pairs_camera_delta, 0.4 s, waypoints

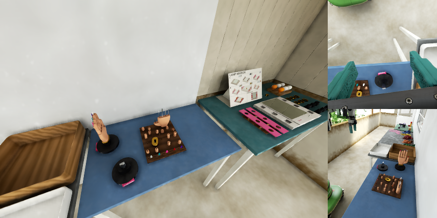R -94 260 69, 0 77 63, -89 29 -35, 94. Base. Head -27 39. Camera 1466, 0 -77 -63

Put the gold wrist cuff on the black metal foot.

position x=+0 y=+0 z=+0 rotation rx=-0.1 ry=+0.0 rz=+0.0 | base forward=+71 left=-58 turn_left=+0.0
